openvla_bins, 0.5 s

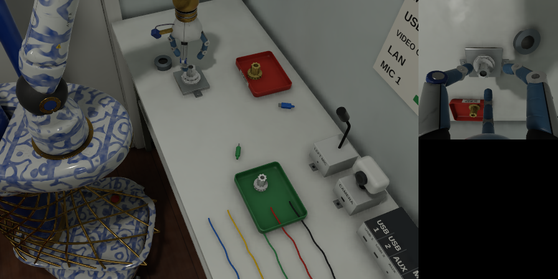R -65 -247 1178, -2 60 80, 14 -79 59, 61, tips 0 -40 147, 33 19 147, -33 19 147. Base. Camera 888, 2 -60 -80

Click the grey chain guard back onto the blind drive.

71 96 160 128 128 128 125 128 128 128 128 128 128 128 128 128 128 128 128
